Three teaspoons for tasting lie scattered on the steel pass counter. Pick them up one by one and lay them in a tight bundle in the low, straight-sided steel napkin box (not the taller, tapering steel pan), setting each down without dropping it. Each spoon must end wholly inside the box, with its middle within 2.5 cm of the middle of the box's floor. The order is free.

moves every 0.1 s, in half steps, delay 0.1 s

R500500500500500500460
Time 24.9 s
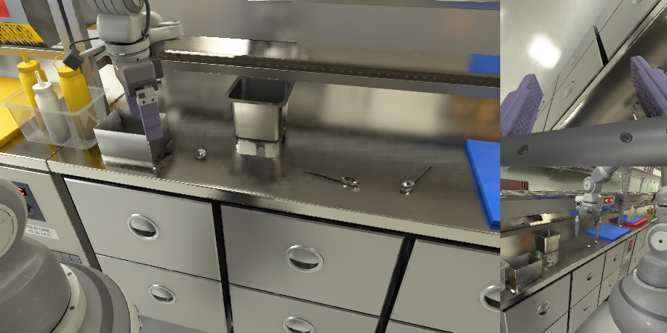C537 R451594405500600500452500588094e430482342

R515506501501500497460
R540514506503500497460
R575526511504498492500
R602536517505498490500
R622544519508496485460
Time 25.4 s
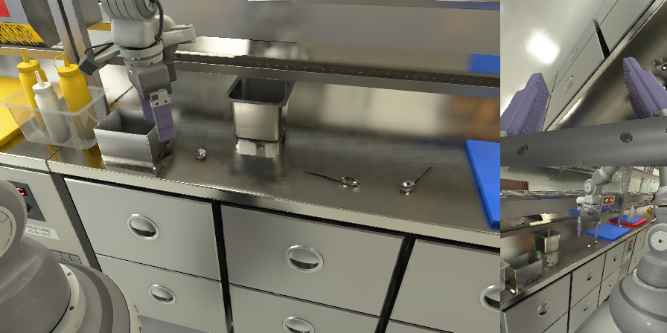C537 R461598406503600502451500587058e434484347

R629544521510496484472
R633544520511496482500
R631542523511496482500
R633544522512496479500
R631544523512496479500
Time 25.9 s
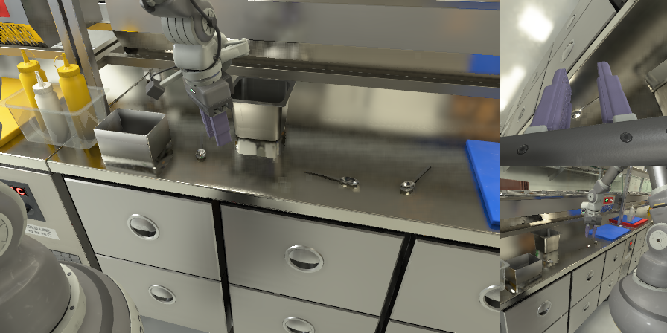C537 R489608411515598509448500586030e446490357

R631544523513494477500
R630544525513494477500
R630544525515494476500
R630546525516494478500
R630546525516494478500
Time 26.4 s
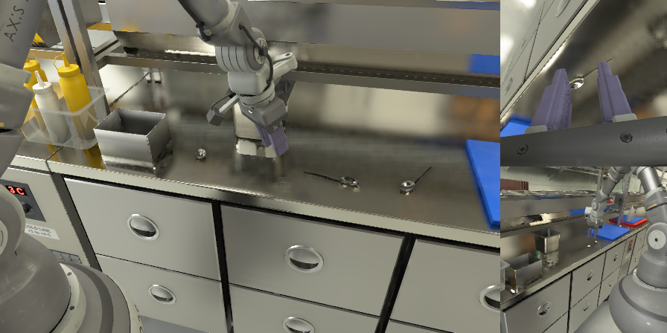C537 R515617416528594518445500584030e457498364

R629546523516496478500
R629546523515496476500
R629544523516496478500
R629544523516494478500
R629544523515494481500
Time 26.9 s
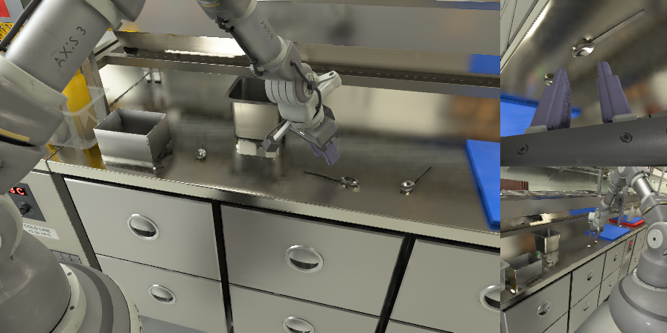C537 R546628422542586530442500582030e477515369

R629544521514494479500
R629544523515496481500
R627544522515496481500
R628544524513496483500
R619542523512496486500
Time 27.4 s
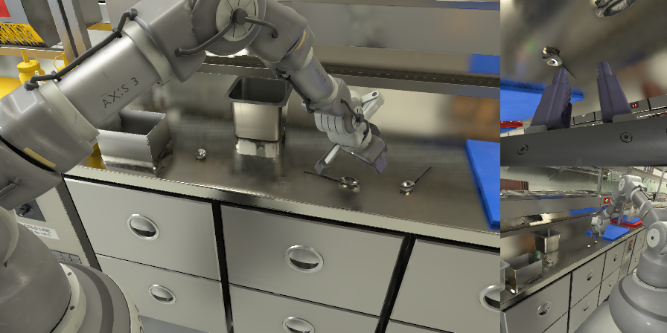C537 R574639427552576539439501579030e493537366

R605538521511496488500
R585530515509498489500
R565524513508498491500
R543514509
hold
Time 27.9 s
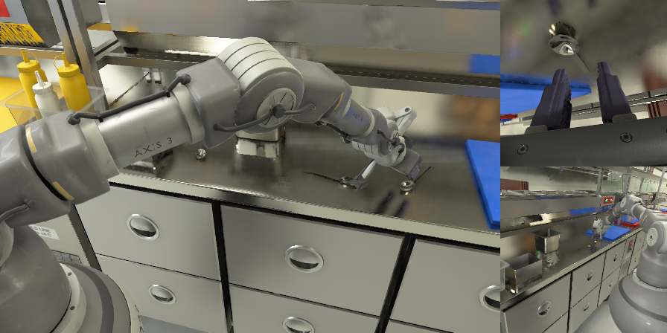C537 R592646430556571544438500578030e503559361

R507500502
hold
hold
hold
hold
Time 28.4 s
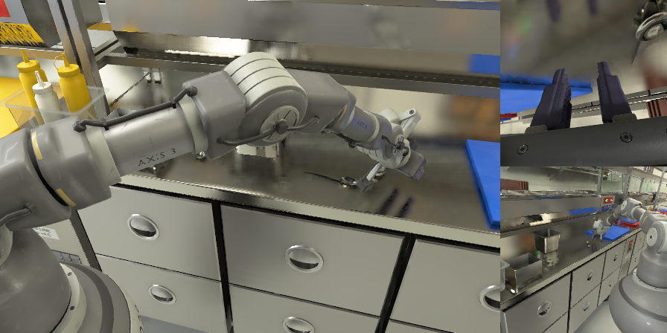C537 R593646430556570544438500578030e503560361

R483498518498498501500
R466500538497494503500
R450500560496492506500
R447500563494492508500
R453498557496492506500
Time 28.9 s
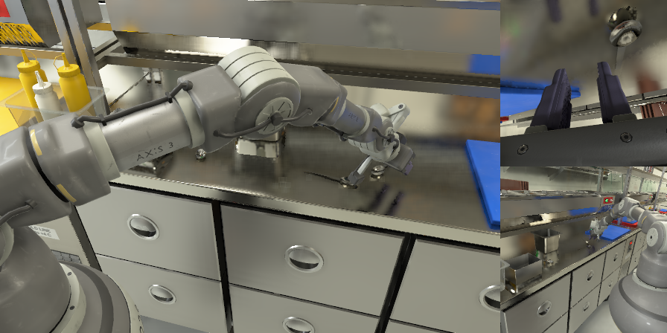C537 R588646437553572545435500576030e501559364

R464498543496494506500
R477498526
R491500511499498503500
hold
hold
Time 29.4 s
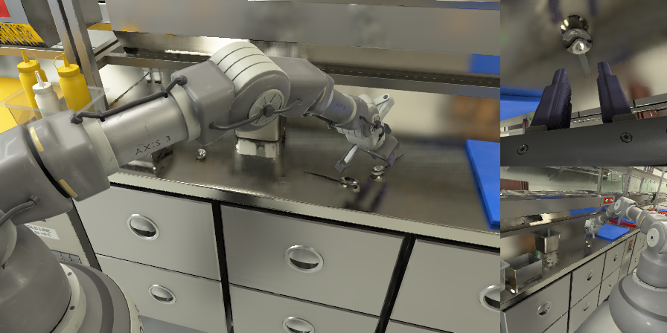C537 R581646445549575545433500574030e498559369

hold
hold
R501502502
R504504505
R506508506
R509508508
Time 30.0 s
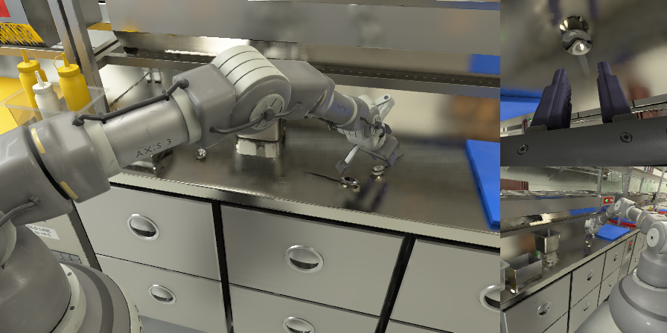C537 R582647445549575545432500574030e498562369

R508510506498502501500
R509508508
R508508506
R508508506501500502500
R508508506
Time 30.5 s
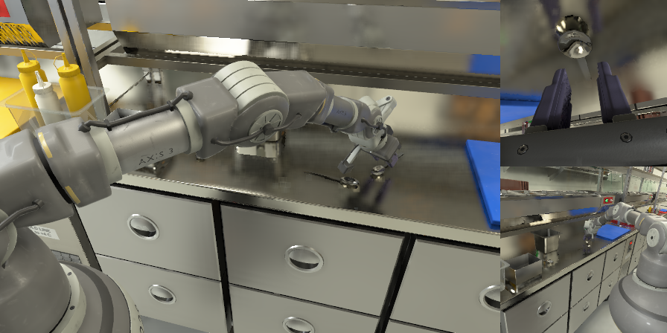C537 R584649447549575544433500574030e498567371

R508508506499500503500
R508508506
R506510504
R503512501
R500512500
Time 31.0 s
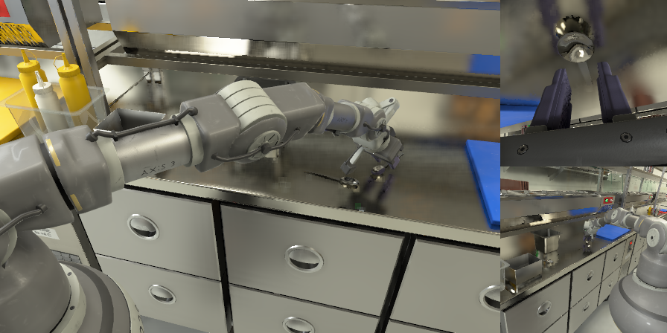C537 R586651448548576543433500574030e497575372

R500514500
R500514500
R500514500
R500500500
hold
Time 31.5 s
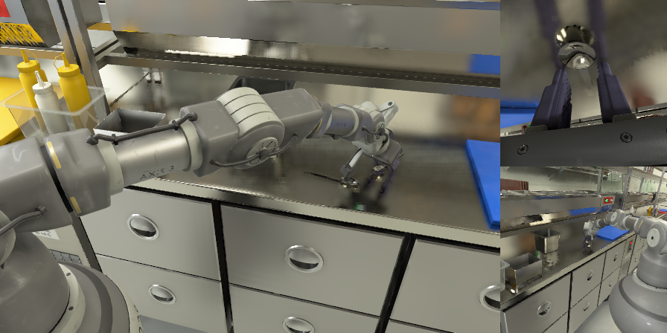C537 R585653448548576544433500574030e497577372

hold
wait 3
R500500500500500500470
hold
hold
hold
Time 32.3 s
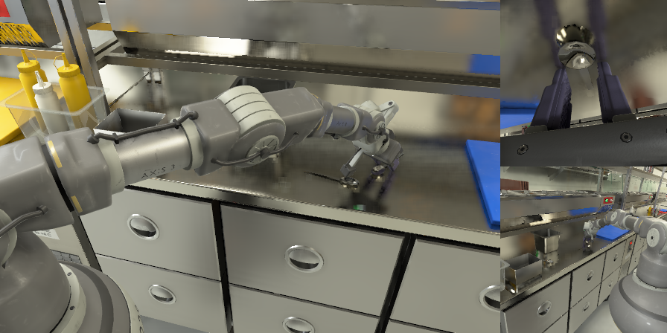C537 R585653448548576543433500574030e497576372

hold
hold
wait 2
R485490499500496500500
R465478497500492500500
R437462493499484503500
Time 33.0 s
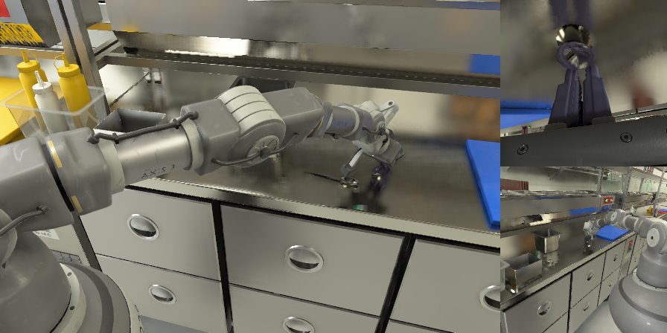C537 R585652448548576543433500574008e497575372

R412452488497478503500
R391446489497468503500
R379442489495464504500
R372442489496458506500
R371442491496456506500
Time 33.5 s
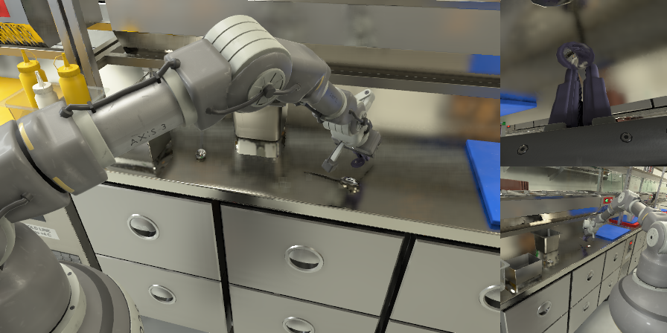C537 R564641446538577551419501559008e498543363

R374444493496454506500
R377444496495452504500
R378448500495452504500
R381450503495452504500
R382454505495452504500
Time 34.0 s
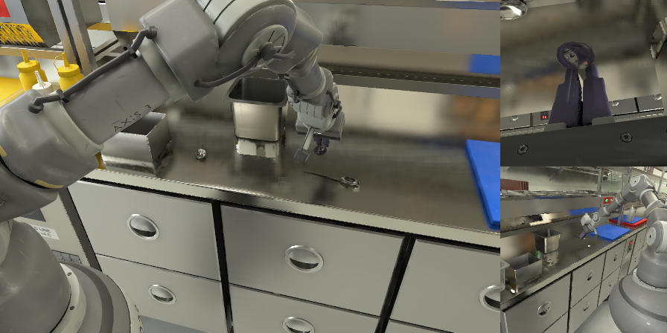C537 R540631444520579557405501532008e498531352

R383458508495452504500
R385464514494452502500
R386468518494452502500
R388474524494454502500
R387478526494454502500
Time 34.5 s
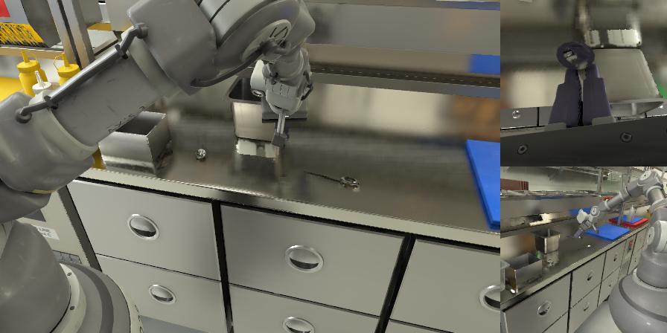C537 R515622446499582557400501497008e497526345

R388482530496454501500
R388486532496452499500
R389490534496452499500
R390494536496454499500e500528540
R388496538496454499500
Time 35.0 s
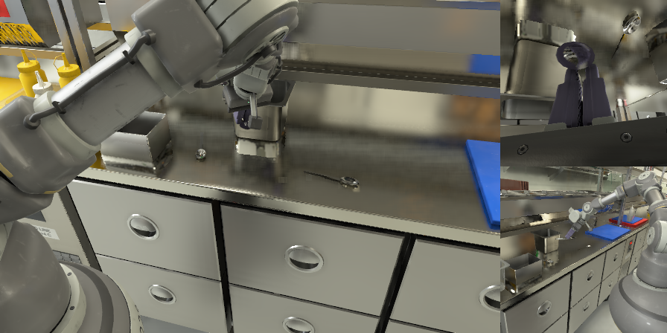C537 R490619452481584550407501463008e497528349

R390498538496454499500
R388500538495454497500
R385502539497454497500
R383504542497456497500
R381506543497456497500
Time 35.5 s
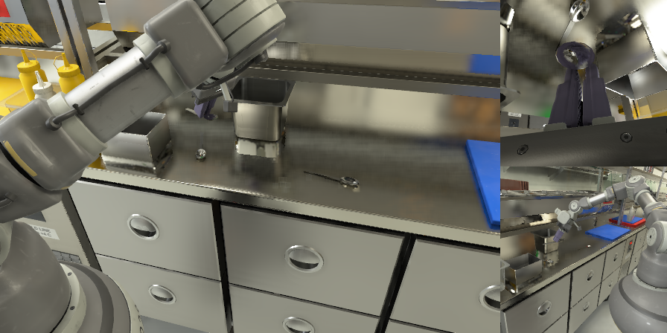C537 R463619462465586536428500431008e493535365

R379508543497456497500
R376508544499456496500
R376510544499458496500
R378510544499462496500
R387512541499468498500
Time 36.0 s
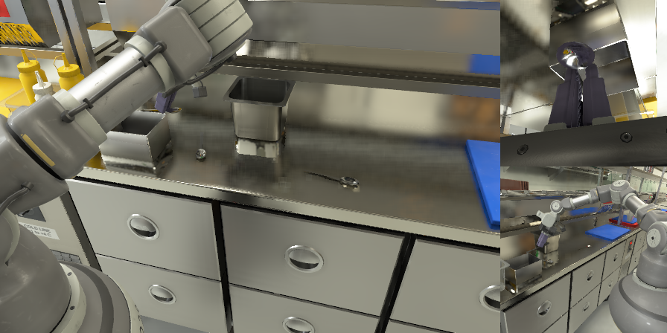C537 R437621471458588521455500411008e482542384

R402510534499474498500e443534563
R425510527501480497500
R445510518501486497500
R470508510
hold
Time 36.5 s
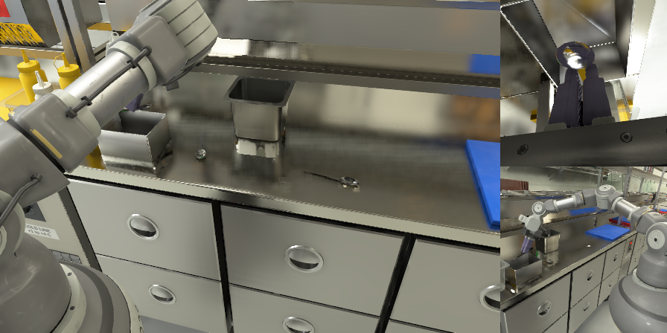C537 R419623478456589514470500405008e473547393

R498500501
hold
hold
R503512501501500502500
R505528503501498504500
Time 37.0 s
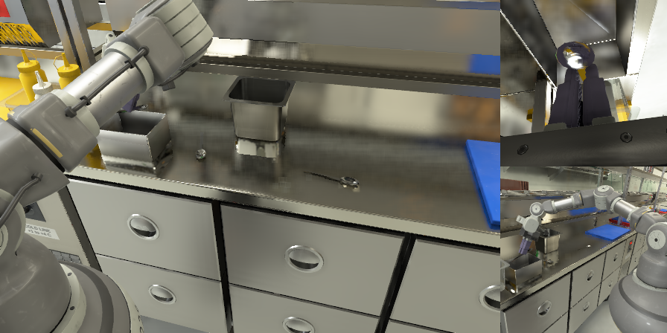C537 R417624478456589513471500404008e472548394

R505550503
R503564501
R499578498
R500584500
R500582500
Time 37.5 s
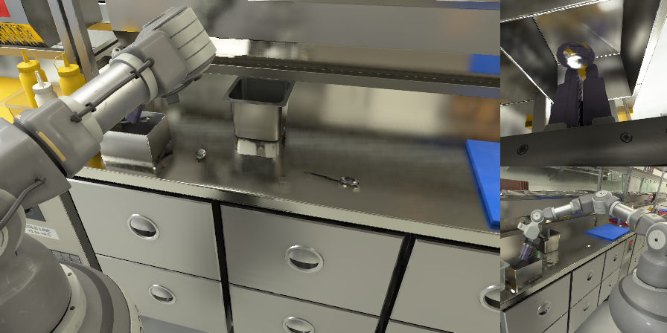C537 R418634479455588513472500404008e472555396

R500572500
R499556498
R500544500
R500530500
R500520500500500500510
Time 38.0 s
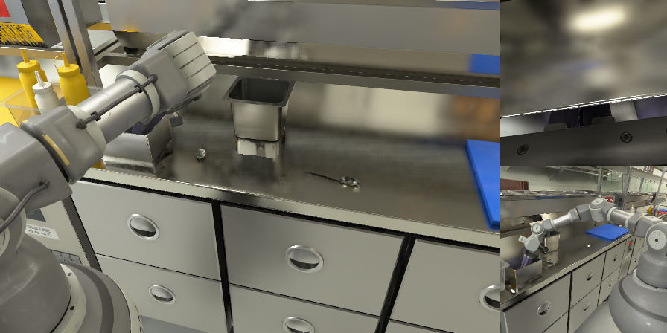C537 R418649478455588513472500404008e471564398

hold
hold
hold
hold
hold
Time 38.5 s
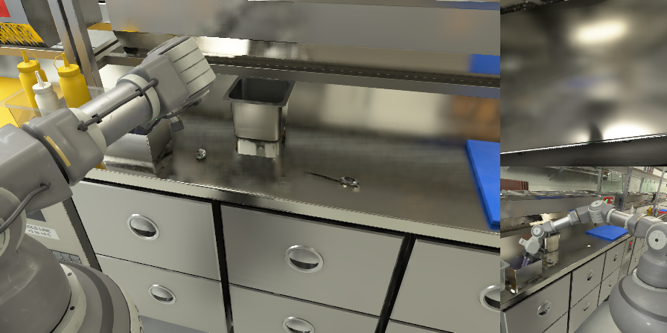C537 R418652479454588513472500404017e471566398

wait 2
R500472500e505488496
R500442500e510470491
R500402500
R503386497500502500500
R525398492497514499500
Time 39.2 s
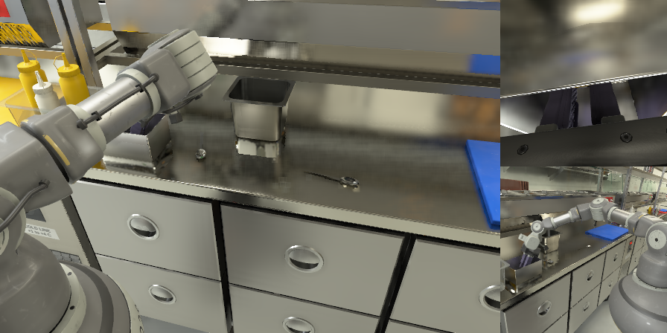C537 R418641479455588514472500404018e472558396

R549426484497526499512
R568456478497538497500
R577474477499544496500
R575482478499546496500
R573488478497546497500
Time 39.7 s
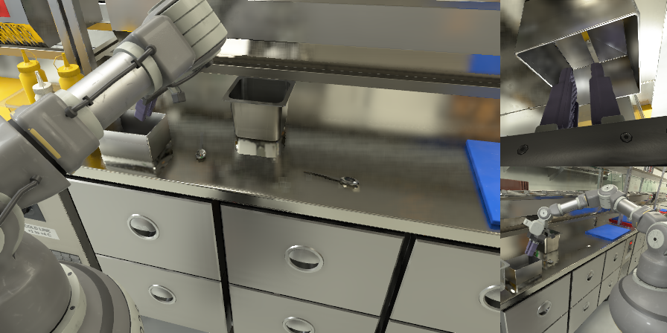C537 R430628475461589523450500413021e479542387

R569488480497546497500
R565490481497546497500
R563490482497546497500
R563490482497546499500
R563490482497548499500
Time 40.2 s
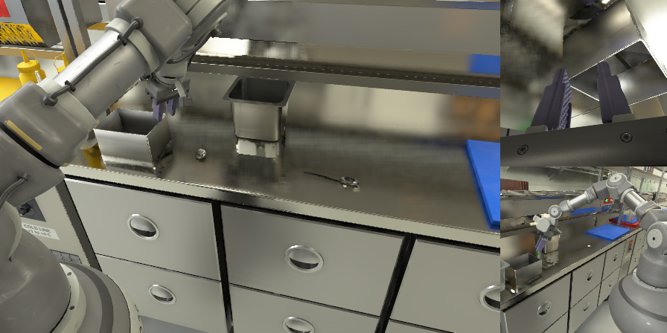C537 R445626471473590533423500436030e479530379

R562492482497548499500e487454479
R560492483497546497500
R558492483497546497500
R558492485497546499500
R556494484497546499500
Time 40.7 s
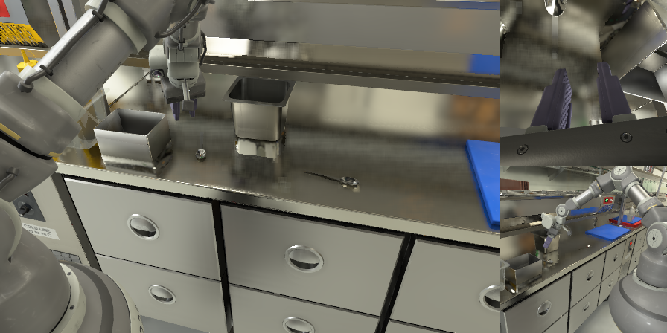C537 R457624467485591538407500464030e476522376

R558496483497546499500
R556496484497546499500
R556498486497548499500
R556500486497548499500
R556502486497548499500
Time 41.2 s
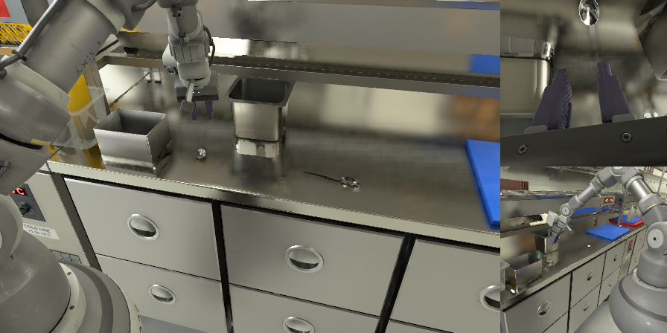C537 R471623464500592539400499503030e468515376

R555504487497546499500
R555508487497546499500
R555512487497546499500
R553516487497548499500
R553516487497548499500
